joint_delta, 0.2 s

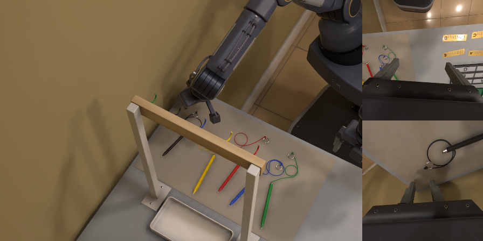R joints -3 45 -10 67 -38 77 117, 561 -357 25, -13 -40 -91, 95 -32 0, 34. L joints -21 28 -3 73 -18 85 21, 503 140 167, 0 0 -100, 0 100 0, 110. Torso joints 420. Camera 1180 263 1422, -33 -37 -87, -66 75 -6

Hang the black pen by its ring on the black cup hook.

R496474510541474461437502
